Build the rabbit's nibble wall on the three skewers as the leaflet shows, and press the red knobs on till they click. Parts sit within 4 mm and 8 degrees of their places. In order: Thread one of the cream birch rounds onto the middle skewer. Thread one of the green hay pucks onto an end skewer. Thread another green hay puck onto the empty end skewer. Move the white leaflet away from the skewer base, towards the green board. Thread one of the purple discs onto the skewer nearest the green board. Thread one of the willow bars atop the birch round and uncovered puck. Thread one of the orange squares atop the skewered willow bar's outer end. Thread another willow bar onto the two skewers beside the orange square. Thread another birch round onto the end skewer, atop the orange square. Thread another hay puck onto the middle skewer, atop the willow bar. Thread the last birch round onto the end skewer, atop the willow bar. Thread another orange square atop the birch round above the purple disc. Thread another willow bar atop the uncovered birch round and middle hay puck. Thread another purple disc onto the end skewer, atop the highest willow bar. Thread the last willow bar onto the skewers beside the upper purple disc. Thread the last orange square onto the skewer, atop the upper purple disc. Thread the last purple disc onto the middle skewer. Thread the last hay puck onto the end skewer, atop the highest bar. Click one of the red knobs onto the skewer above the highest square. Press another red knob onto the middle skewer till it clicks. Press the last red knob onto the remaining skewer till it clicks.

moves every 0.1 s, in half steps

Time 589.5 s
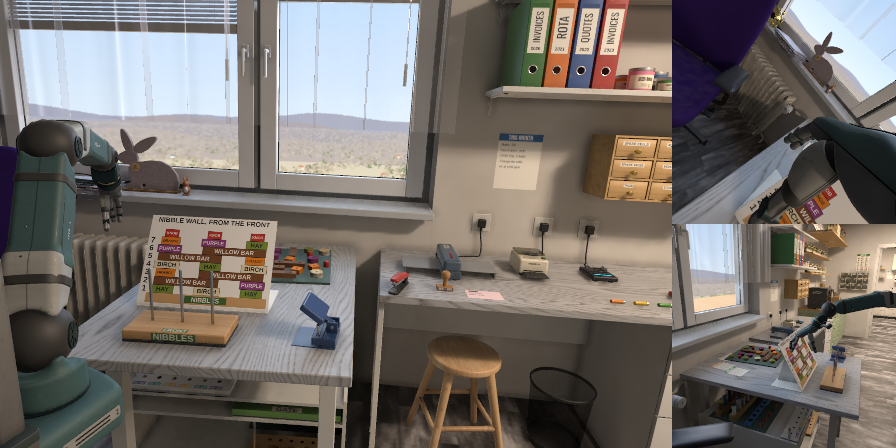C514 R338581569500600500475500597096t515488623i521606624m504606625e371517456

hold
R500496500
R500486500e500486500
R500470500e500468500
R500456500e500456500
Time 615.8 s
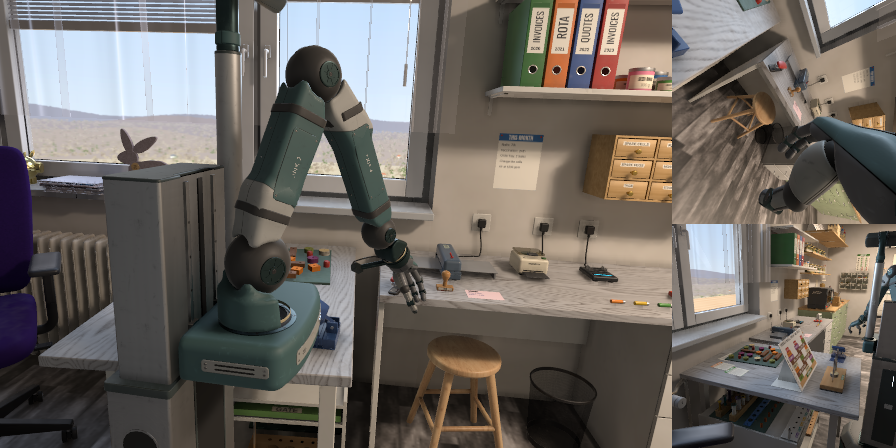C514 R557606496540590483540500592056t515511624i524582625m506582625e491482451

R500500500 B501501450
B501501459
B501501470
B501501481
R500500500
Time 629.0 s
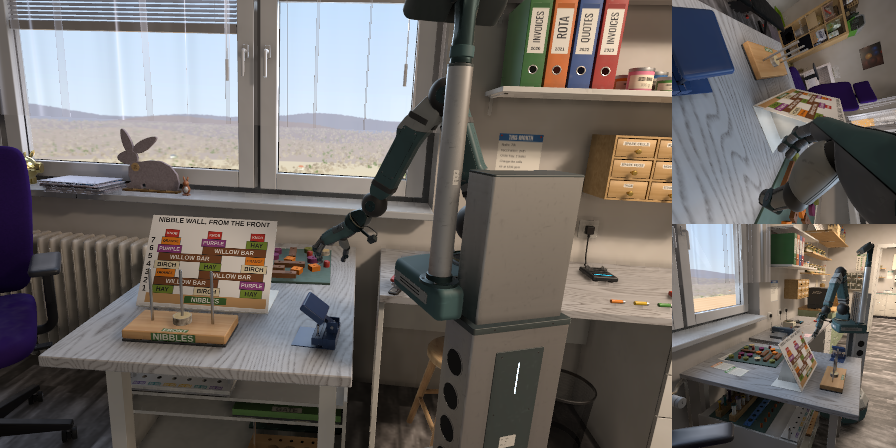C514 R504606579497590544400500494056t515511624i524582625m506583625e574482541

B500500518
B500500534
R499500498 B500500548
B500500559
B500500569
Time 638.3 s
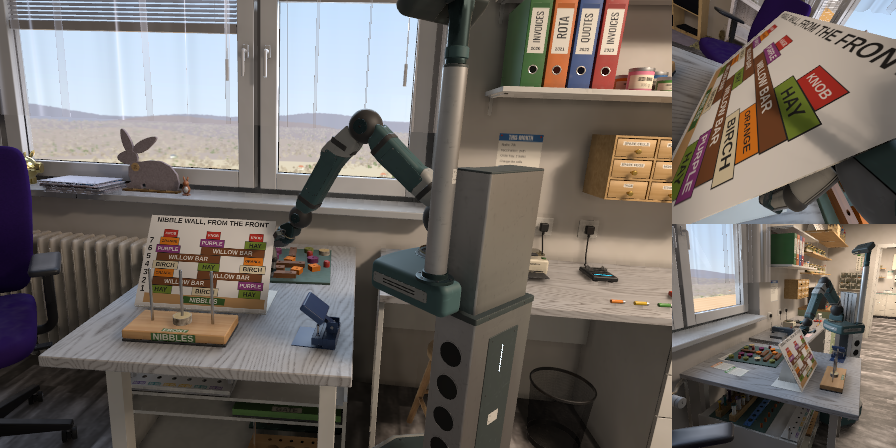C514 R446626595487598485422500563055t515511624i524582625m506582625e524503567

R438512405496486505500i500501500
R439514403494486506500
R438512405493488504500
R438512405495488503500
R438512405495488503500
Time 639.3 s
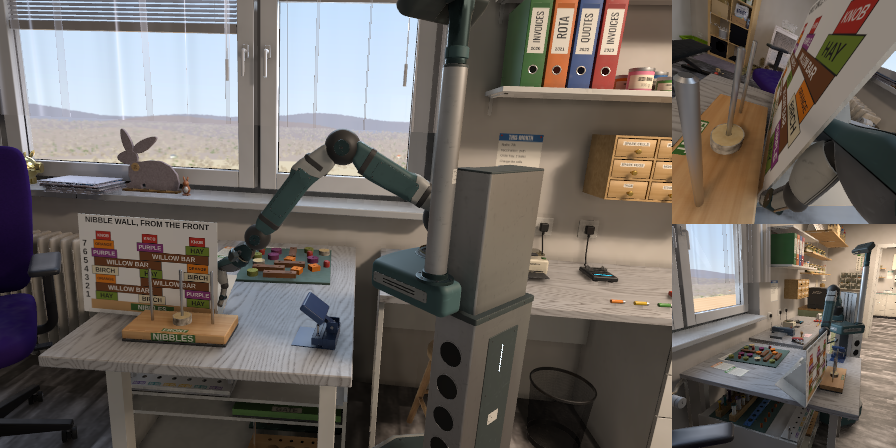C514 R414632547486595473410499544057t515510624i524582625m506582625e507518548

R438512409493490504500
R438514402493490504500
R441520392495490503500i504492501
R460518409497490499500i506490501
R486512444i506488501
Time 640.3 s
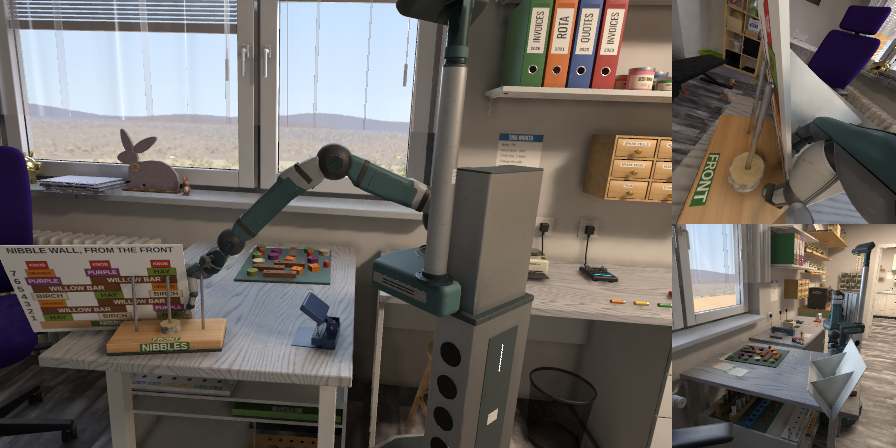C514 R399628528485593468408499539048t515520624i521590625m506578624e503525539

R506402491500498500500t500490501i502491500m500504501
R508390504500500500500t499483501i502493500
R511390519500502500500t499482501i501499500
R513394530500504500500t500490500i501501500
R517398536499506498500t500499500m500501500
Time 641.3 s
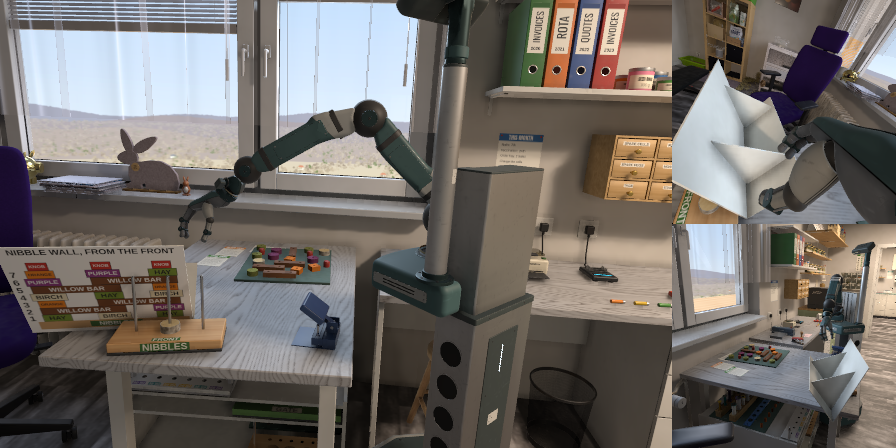C514 R408579545481593469413498548056t515511624i524582625m506582625e526497546

R539442587499516498500
R542452590499518498500
R544462593500518500500
R545470598500518500500
R544476601500520500500
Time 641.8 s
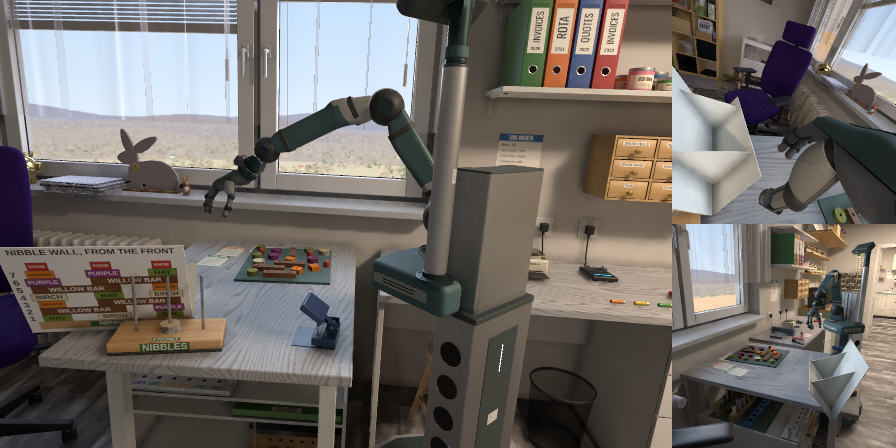C514 R419568568476593471421499561056t515511624i524582625m506582625e537489551

R545482602498520501500
R545488602498522501500
R545494602500522500500
R546500604500520500500
R546506604500520500500
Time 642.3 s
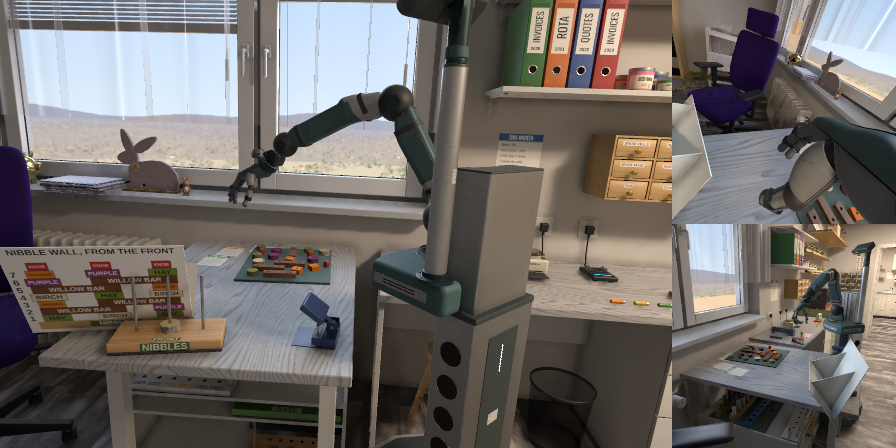C514 R430565594470592475434499575056t515511624i524582625m506582625e544486557

R545510605500522500500
R545514605498522501500
R545518605500522500500
R543520603500520500500
R543522603500520500500
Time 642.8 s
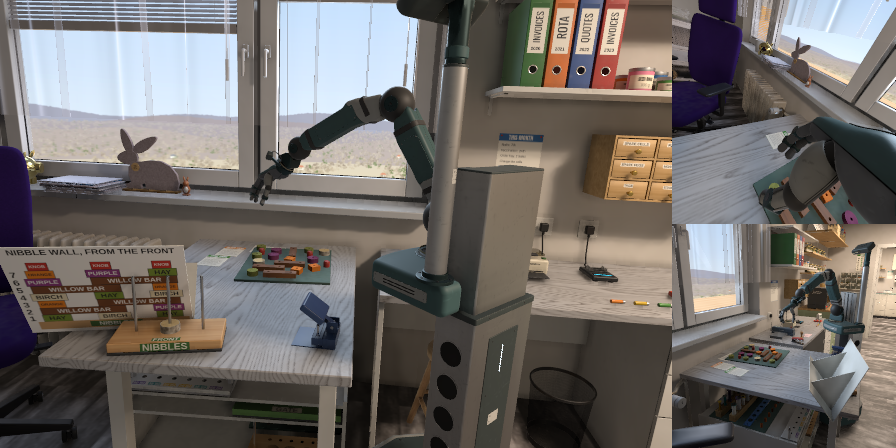C514 R441569620465592480450499586056t515511624i524582625m506582625e545488564

R542526602498520501500
R542530602499520503500
R542532602501520502500
R542534602500518500500
R541536600500518500500
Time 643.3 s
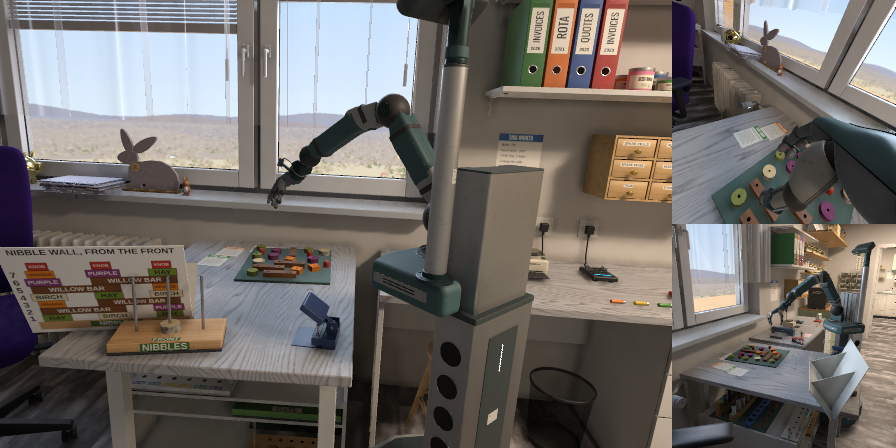C514 R451576646462591486465500594056t515511624i524582625m506582625e544492574

R540540598501518502500
R541540596501518502500
R542542597501518502500
R541546596501516502500
R540548594501516502500
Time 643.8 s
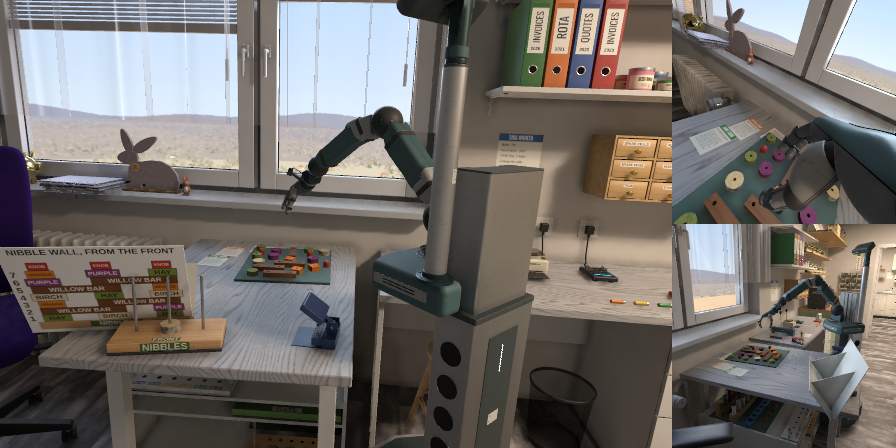C514 R460587670459591492480500598056t515511624i524582625m506582625e542501587

R540548594501516502500
R541550593501516502500
R540554591500514500500
R538556588500514500500
R538560585501512502500
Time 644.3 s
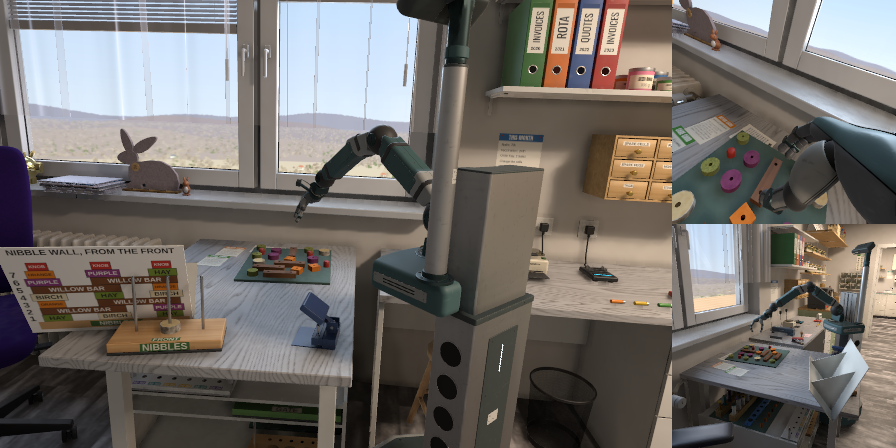C514 R469599691458591496492500600056t515511624i524582625m506582625e541515601

R538562585501512502500
R538566581501512502500
R536572577501512502500
R533578570501510502500
R529578560501508502500
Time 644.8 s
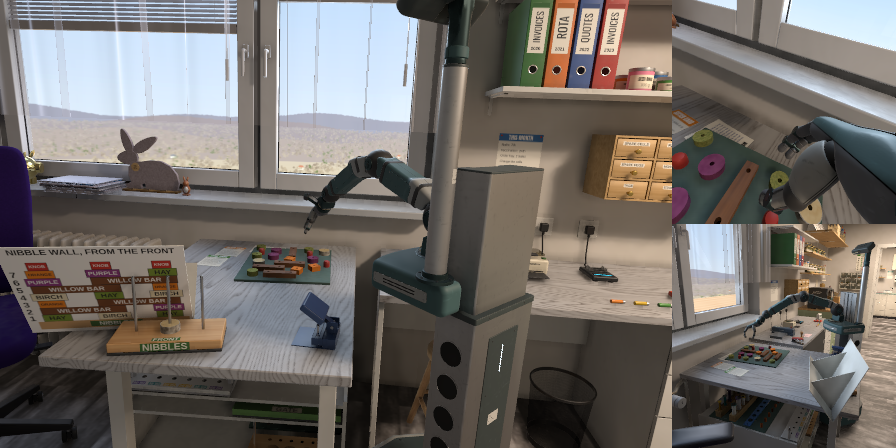C514 R478618714457590501503501600056t515511624i524582625m506582625e542536614

R520552537
R510520515
hold
R500500500501500502500
hold
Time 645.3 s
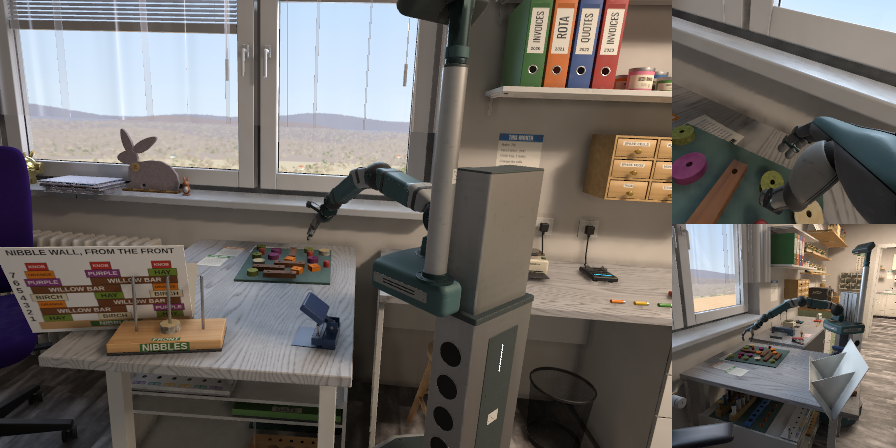C514 R481625719456590502505500600056t515511624i524582625m506582625e542544617

R500500500500500500500
hold
R500504500
R504522507
R506540513500502500500
R506540513
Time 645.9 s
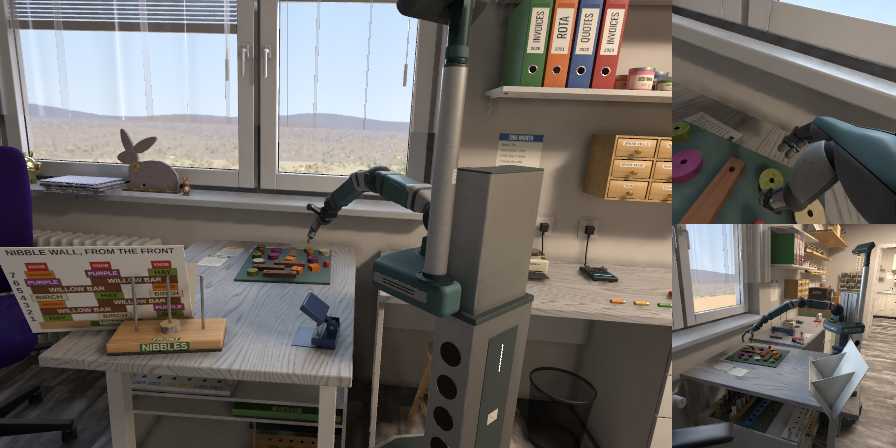C514 R482629720456590503506500600056t515511624i524582625m506582625e542548618

R502528506
R501512502
hold
R501502502
R500502500
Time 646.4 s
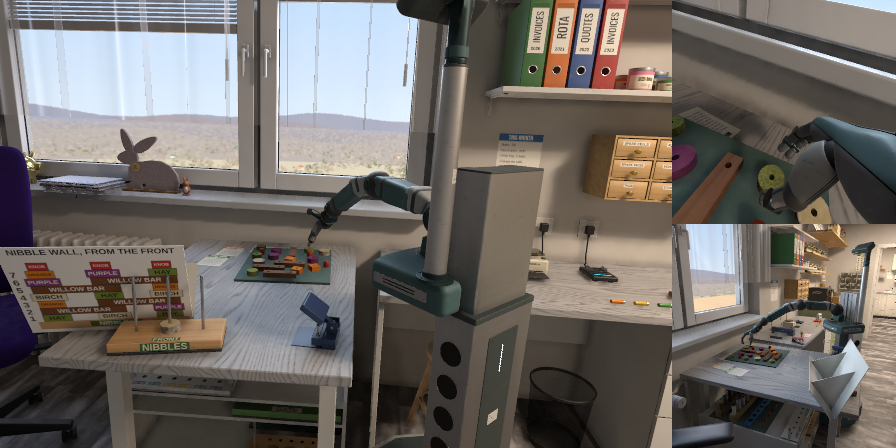C514 R482633721456590503506500600056t515511624i524582625m506582625e542552618

hold
hold
hold
R494524502t500505500i500495500m500495500
R489546502
R489546502t500505500i500495500m500495500
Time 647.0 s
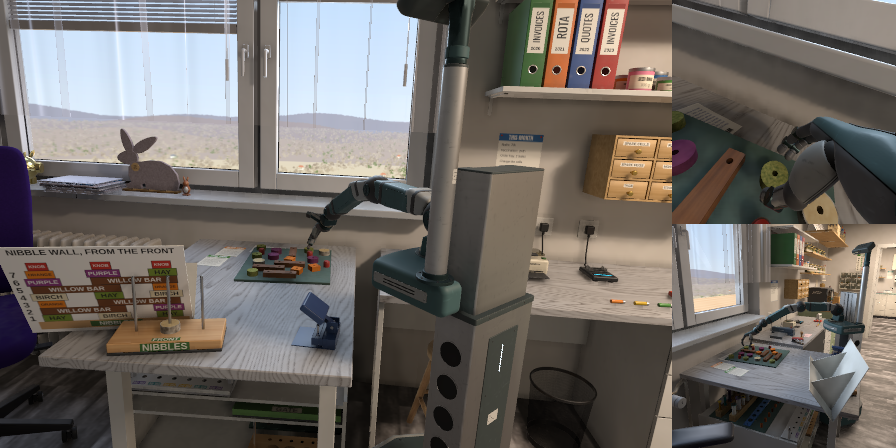C514 R481638721456590502506500600049t515514624i524579625m506579625e542557618

R496528501t500504500i500495500m500495500
R500512500t500504500i500495500m500495500
Rt500504500i500495500m500495500
Rt500504500i500496500m500495500
R500500500500500500500t500504500i500496500m500495500
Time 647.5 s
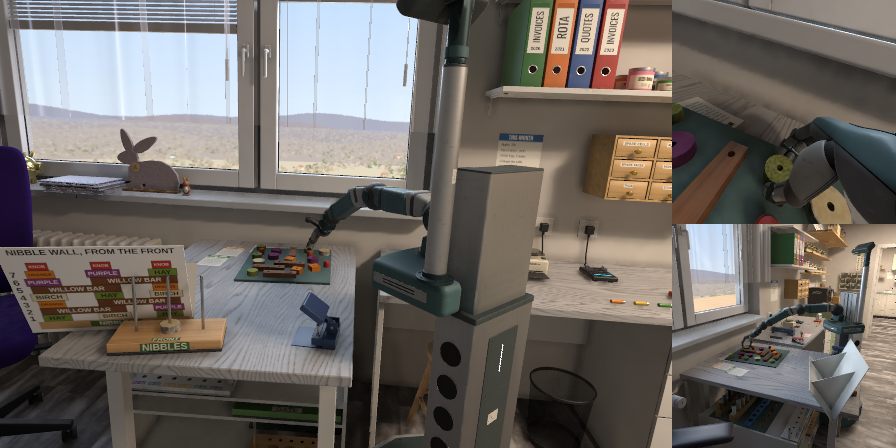C514 R480642721456590503506500600037t515519624i524571625m506572625e542561619

Rt500499500i500496500m500499500
R500498500i500496500m500501500
R500494500t500505499i499499500m500497499
R500484500t501513498i499498499m500494498
R500466500t501515497i499497499m500493498
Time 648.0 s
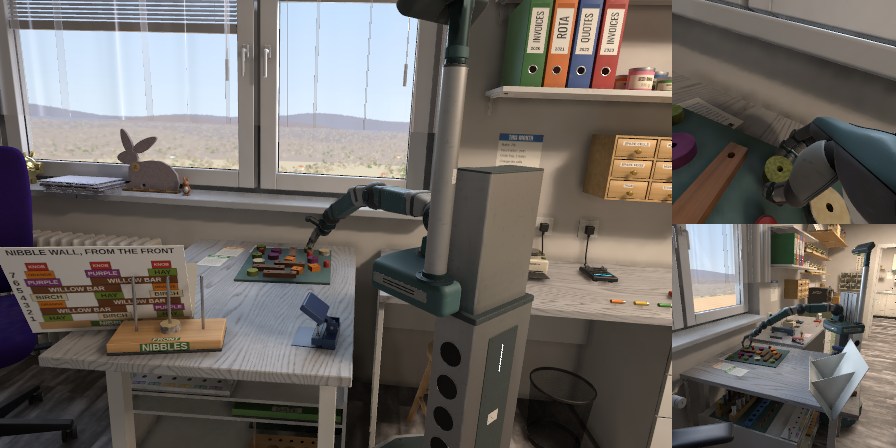C514 R480640721456590502506500600035t515520624i524569625m506571625e542560618

R501448497t501513498i499495499
R499424491m500493498
R494402485500498500500i499494499
R490392471500496500500t501513498m499492498
R485398457499494498500t501515497i500493499m499491498
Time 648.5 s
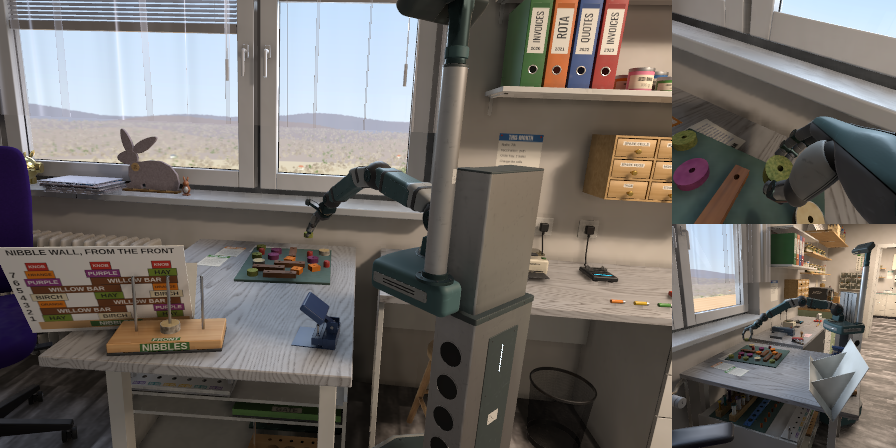C514 R479620718456590503505500600033t515521624i523569625m506570625e542541616

R480406446499494498500t501517496i499492498m500491497
R476412436500492500500m500491497
R474418426500492500500i499493498
R474426419499490498500
R471432414499490498500
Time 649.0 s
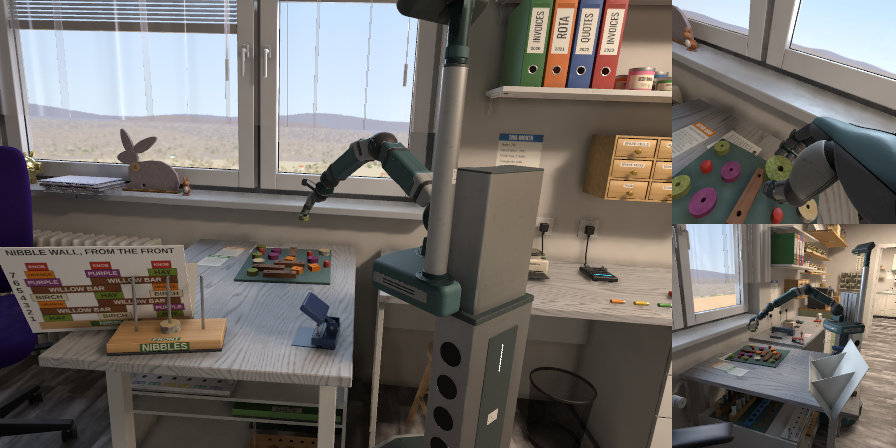C514 R474598701456590500498499600032t515522624i524569625m506570625e543516604

R470438409497488499500
R469444405497488499500
R468448403499488498500
R470454402499486498500
R468456399499486498500
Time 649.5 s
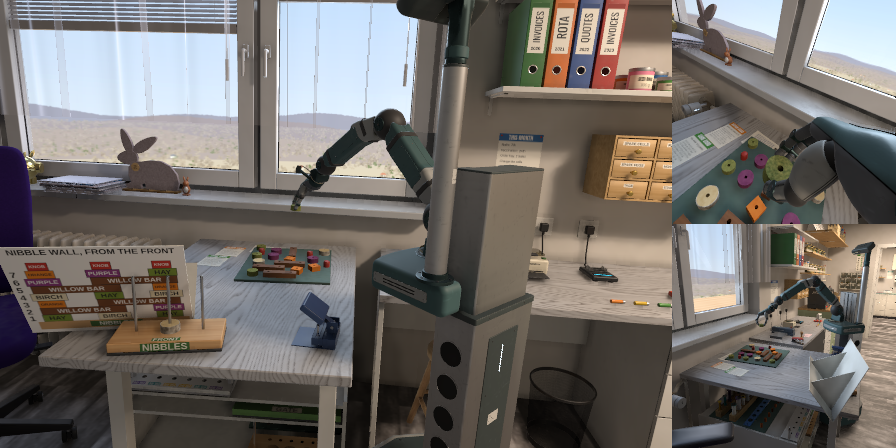C514 R467583677456590495487499599032t515522624i524569625m506570625e545500588

R468460396499486498500
R468462396499486498500
R470466395500484500500
R469468393500484500500
R469472393497482499500
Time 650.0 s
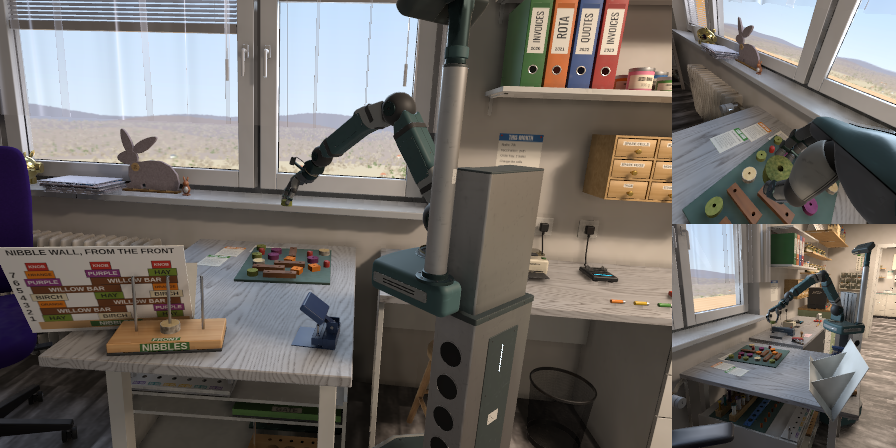C514 R460574651457590490474499597032t515522624i524569625m506570625e549489573

R469474390497482499500
R469478390499482498500
R469480390500480500500
R466482390500480500500
R466484390497480499500
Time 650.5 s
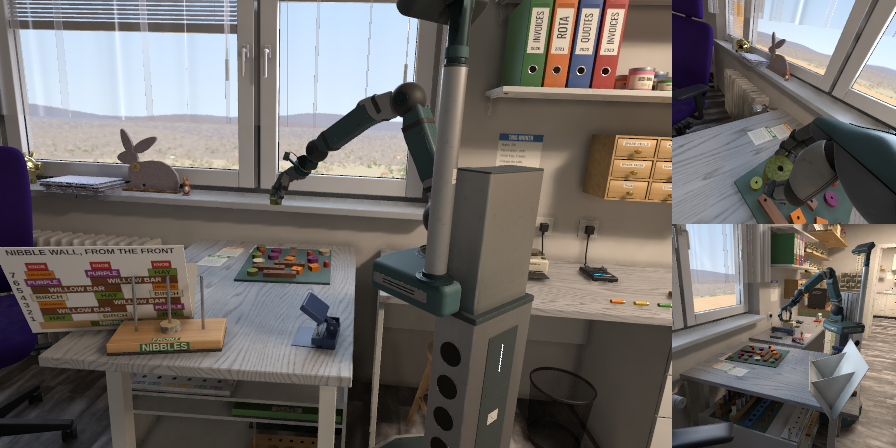C514 R453568624460590483459499591032t515522624i524569625m506570625e553484562

R468488389497480499500
R467492387500478500500
R465494388500478500500t500517496
R465496388500478500500
R465500388498478501500
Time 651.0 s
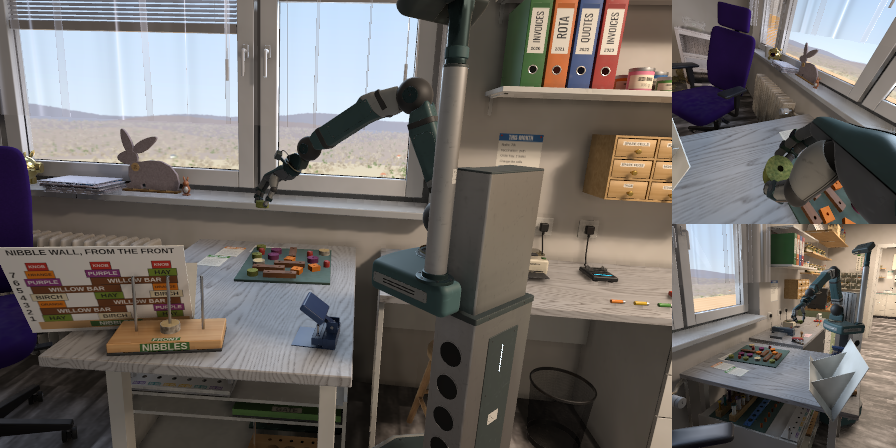C514 R445566596464590475442499582032t515522624i524569625m506570625e556481554

R465504388498478501500
R464508389499478498500
R462512390499478498500
R462516390500478500500
R462520390498478501500
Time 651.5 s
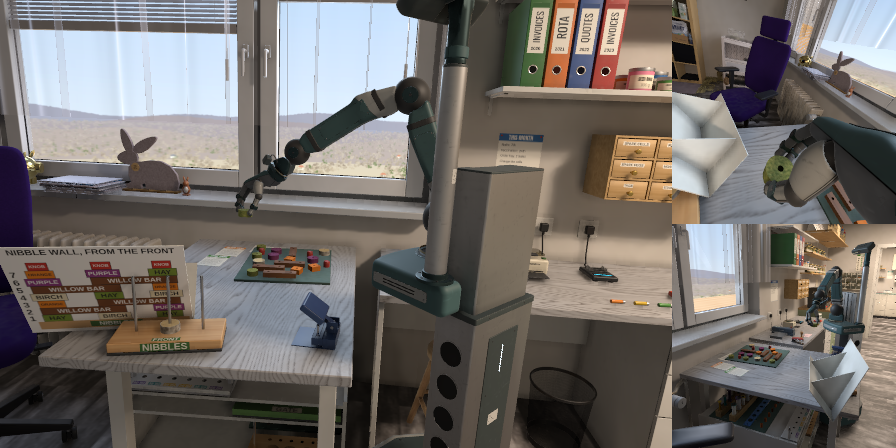C514 R437568568470590469427500569032t515522624i524569625m506570625e552482549

R463526392498478501500
R461530393498480501500
R464538397498480501500
R466546400500480500500
R469558408500482500500
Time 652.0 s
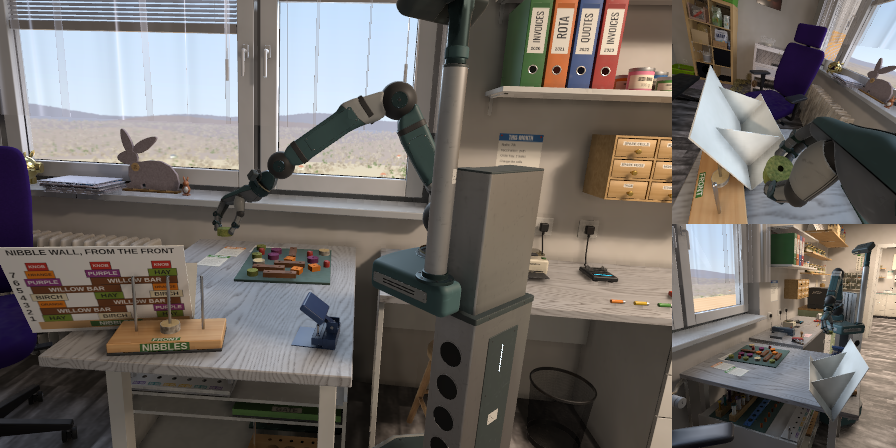C514 R428576545476590464417500556032t515522624i524569625m506570625e542486544

R471568418498486501500
R480568441498490501500
R488558465
R496540483498498501500
R499526491
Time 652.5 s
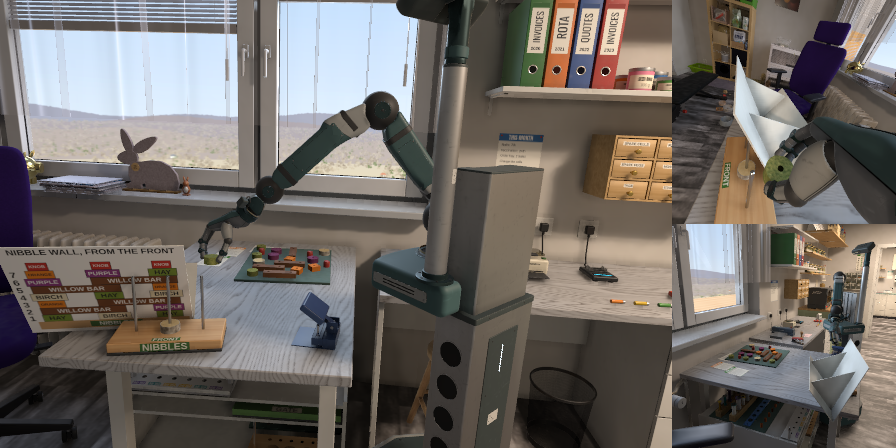C514 R423592529479590461412500547032t515522624i524569625m506570625e531493541

R499514496
hold
hold
hold
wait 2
R510492490502496499500
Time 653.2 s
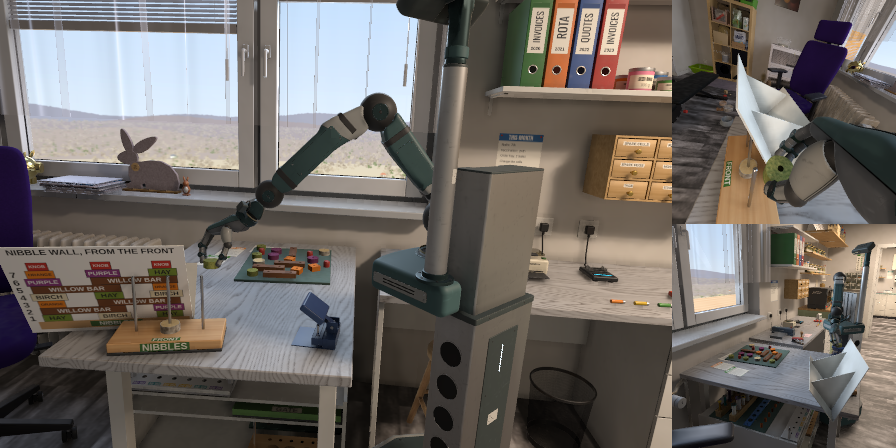C514 R423594528479590461412500547032t515522624i524569625m506570625e530493541

R522484475502492499500
R533472456502488499500
R539466440503484498500
R531466428505480497500
R518470420506480498500
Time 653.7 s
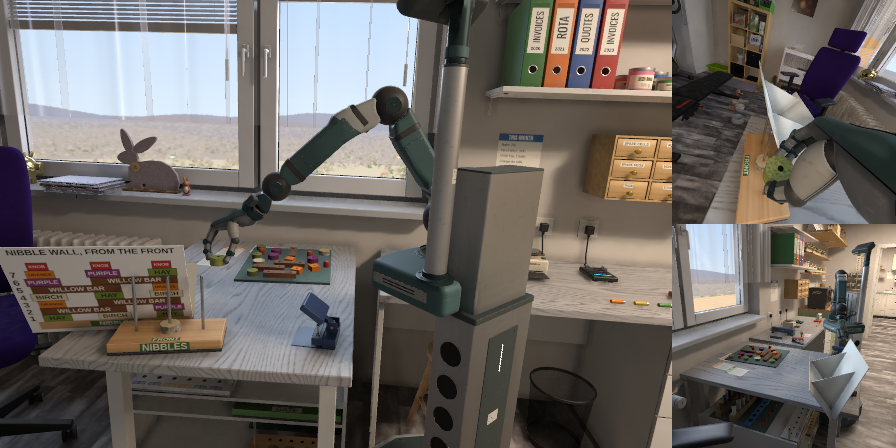C514 R431587517485591462407500537032t515522624i524569625m506570625e537489537

R500476415503480498500
R486480415503482498500
R464486423502486499500
R448492434500490500500
R431496455
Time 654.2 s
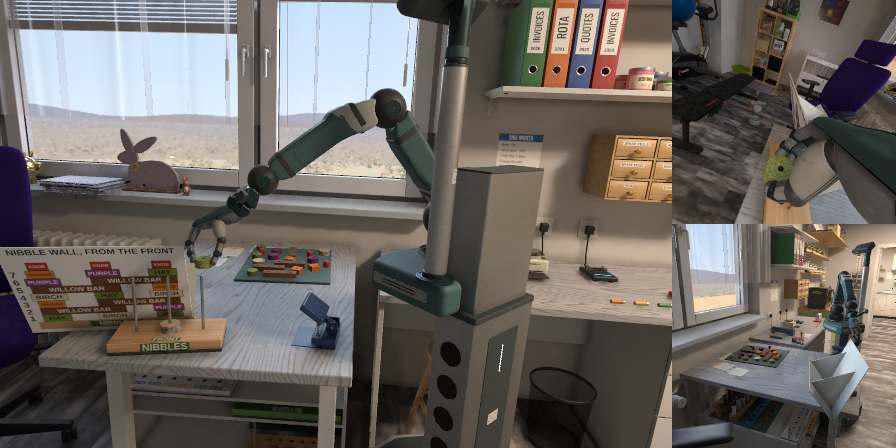C514 R426583499491592463403500524032t515522624i524569625m506570625e533492531

R425498478t502516496
R438498505498504501500
R457498526499506503500
R477496537499506503500
R488496539500506500500
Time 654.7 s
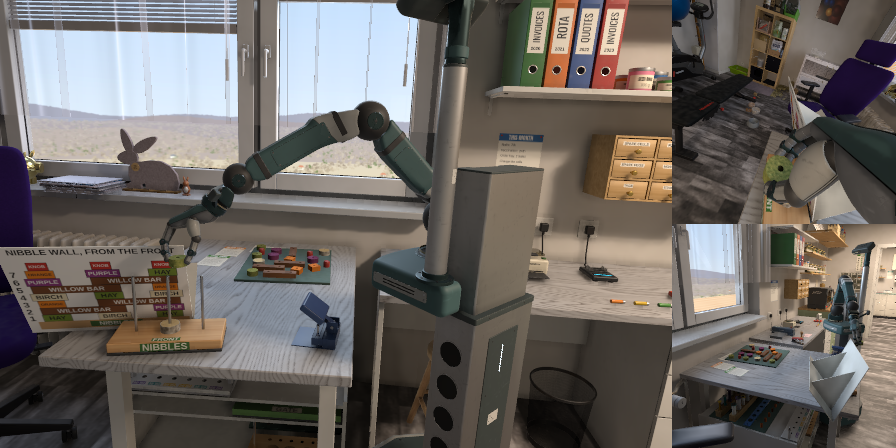C514 R411583499490592463403500526032t515522624i524569625m506570625e524499531

R494496538500506500500
R496494537500506500500
R496492537500506500500
R495492535500506500500
R493492536500506500500
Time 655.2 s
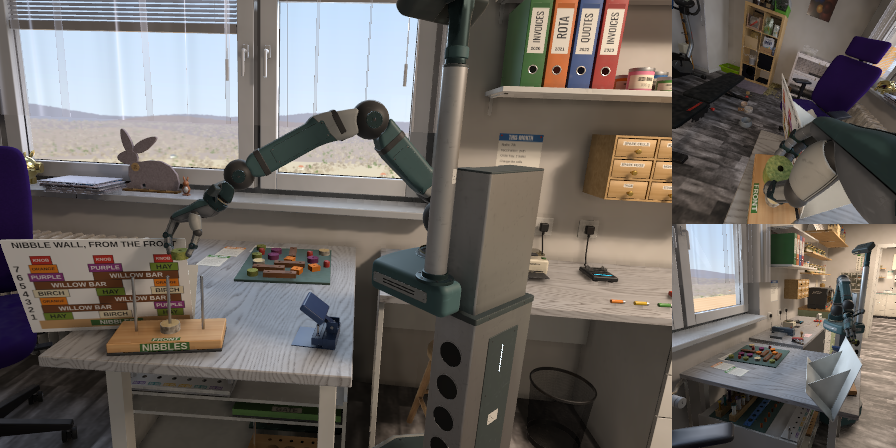C514 R410581508488592464405500531033t515522624i524569625m506570625e524498534

R495492535500506500500
R495492535500506500500
R496492537500506500500
R496492534500506500500
R497494528
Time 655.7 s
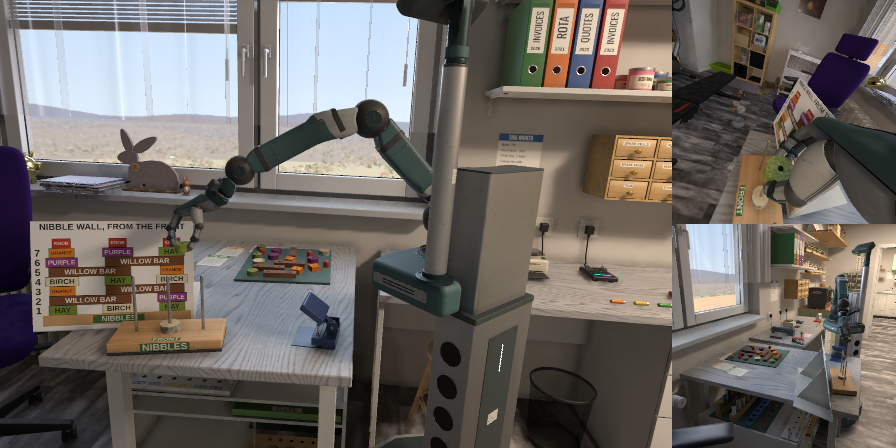C514 R408579517486592464407500536032t515522624i524569625m506570625e525498537

R498496518
hold
R499500503500500500500
R500500500
R503500501
R513496501
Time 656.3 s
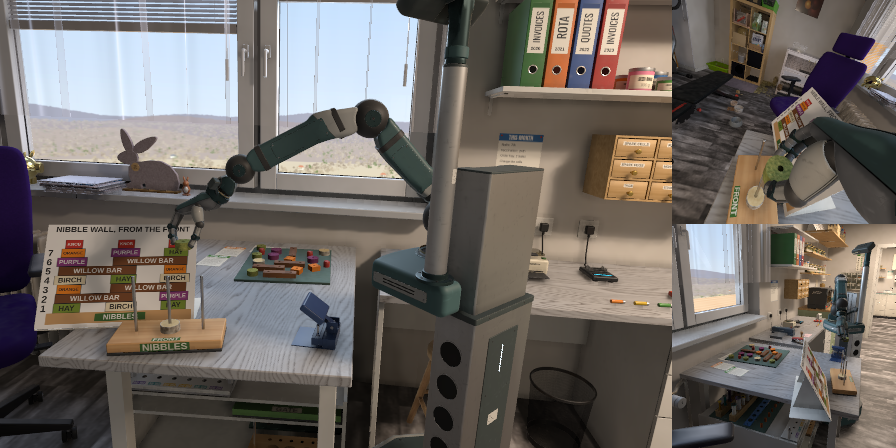C514 R408579519486592464407500537032t515522624i524569625m506570625e525498537

R528496503
R545522506503498501500
R551556507503496498500
R538568506
R518560502
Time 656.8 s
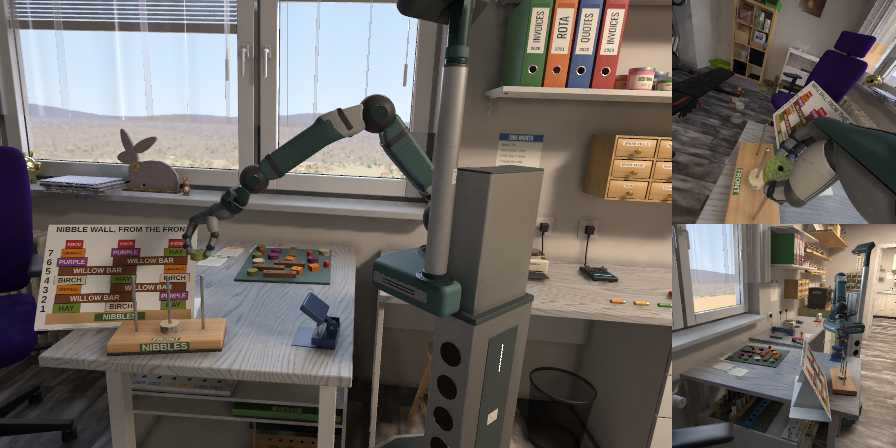C514 R417586520487593466407500536033t515522624i524569625m506570625e528495538

R507540500
R503524501
R501512502
hold
hold
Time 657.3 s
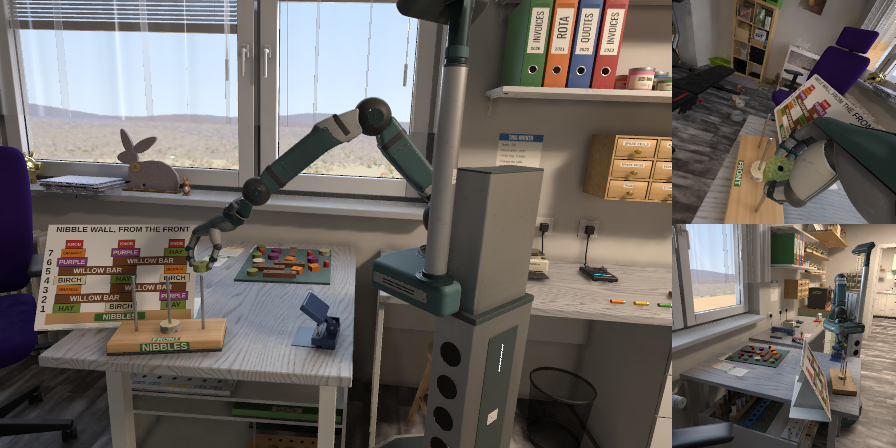C514 R418594520487593466407500536032t515522624i524569625m506570625e526496538

hold
hold
R500508500499500503500
R502516499501500504500
R502518499501500504500
R500512500
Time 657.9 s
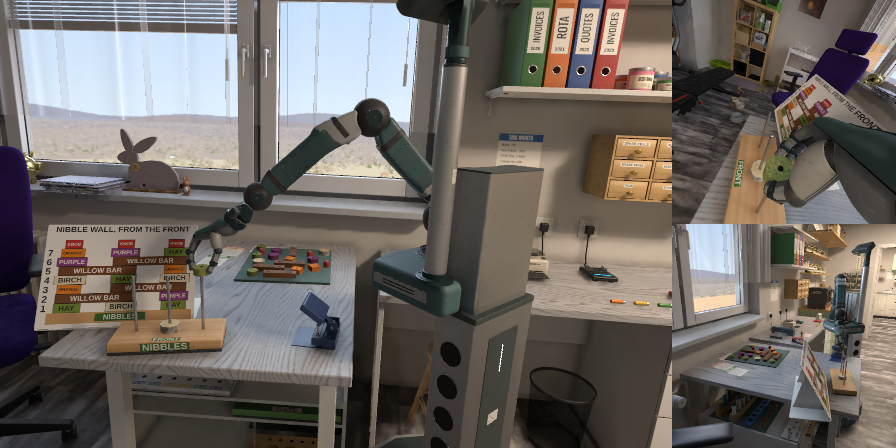C514 R418596520485593466407498535032t515522624i524569625m506570625e525497538

R500510500
R500512500500500500500
R500514500
R500512500
R501508502
